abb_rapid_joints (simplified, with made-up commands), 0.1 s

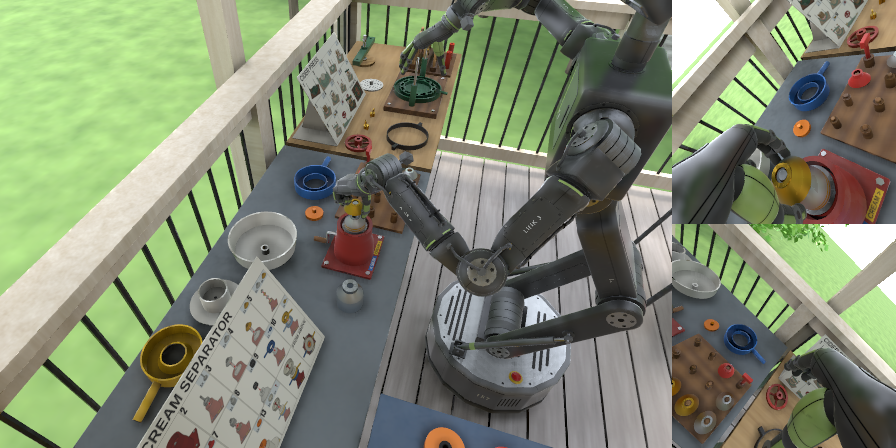R joints 105 55 -89 117 77 -73 50, 478 -177 391, -1 0 -100, 96 26 -1, 96, tips 15 -12 123, 21 106 124, 4 106 125, -13 107 122, -28 104 102. L joints 34 45 -29 102 53 -71 4, 525 249 193, 0 -1 -100, -90 43 -1, 55, tips 15 -11 125, 24 -82 125, 6 -81 125, -10 -41 65, -21 -39 58. Torso joints 450. Base. Camera 248 1006 964, 28 -64 -72, -92 -39 -1
T_ROB_R: MoveAbsJ [105.3,55.1,-88.7,116.8,77.0,-73.4,49.7], v10, fine, tool0;
T_ROB_R: g_MoveTo 96.0;
T_ROB_R: Set_thumb [15.0,-12.0,123.1];
T_ROB_R: Set_index [21.1,105.6,124.2];
T_ROB_R: Set_middle [4.0,106.3,125.3];
T_ROB_R: Set_ring [-12.5,106.7,121.6];
T_ROB_R: Set_little [-28.1,104.4,102.2];
T_ROB_L: MoveAbsJ [33.8,44.7,-28.5,101.5,53.1,-71.4,4.4], v10, fine, tool0;
T_ROB_L: g_MoveTo 55.4;
T_ROB_L: Set_thumb [14.8,-11.1,124.6];
T_ROB_L: Set_index [23.8,-82.1,125.1];
T_ROB_L: Set_middle [6.1,-80.9,125.2];
T_ROB_L: Set_ring [-9.6,-40.5,64.7];
T_ROB_L: Set_little [-21.3,-39.0,58.4];
Set_torso [449.9];
Set_base [0.0,0.0,0.0];

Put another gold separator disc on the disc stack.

T_ROB_L: MoveAbsJ [32.8,44.5,-28.7,101.0,52.6,-70.2,4.0], v60, fine, tool0;
T_ROB_L: g_MoveTo 53.8;
T_ROB_L: Set_thumb [14.8,-12.2,124.6];
T_ROB_L: Set_index [23.8,-81.6,125.0];
T_ROB_L: Set_middle [6.1,-80.4,124.8];
T_ROB_L: Set_ring [-9.8,-40.0,65.4];
T_ROB_L: Set_little [-21.1,-39.0,58.3];
